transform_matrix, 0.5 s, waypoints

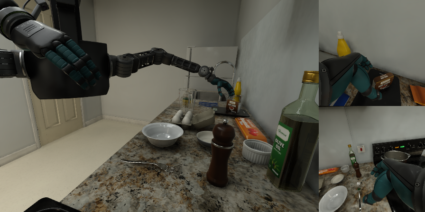R 509 15 267, -10 60 -79, 97 24 6, 70, tips 15 4 125, 21 89 126, 4 89 125, -13 90 122. L 274 880 123, 60 -10 -80, -22 -97 -5, 79, tips 15 1 124, 21 -94 125, 4 -94 125, -12 -94 122. Base. Camera 890 -20 293, -83 50 -26, 51 86 2
right matrix: -0.221 0.970 -0.101 0.509 0.761 0.236 0.604 0.015 0.610 0.057 -0.790 0.267; gripper: 0.070; thumb: 0.015 0.004 0.125; index: 0.021 0.089 0.126; middle: 0.004 0.089 0.125; ring: -0.013 0.090 0.122
left matrix: 0.772 -0.221 0.596 0.274 -0.205 -0.974 -0.095 0.880 0.602 -0.049 -0.797 0.123; gripper: 0.079; thumb: 0.015 0.001 0.124; index: 0.021 -0.094 0.125; middle: 0.004 -0.094 0.125; ring: -0.012 -0.094 0.122
base: 0.000 0.000 0.000

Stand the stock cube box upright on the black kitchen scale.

right matrix: -0.221 0.970 -0.100 0.510 0.761 0.236 0.604 0.015 0.610 0.057 -0.791 0.268; thumb: 0.015 0.005 0.124; ring: -0.012 0.090 0.122
left matrix: 0.771 -0.223 0.597 0.242 -0.206 -0.974 -0.098 0.857 0.603 -0.047 -0.796 0.200; thumb: 0.015 0.000 0.124
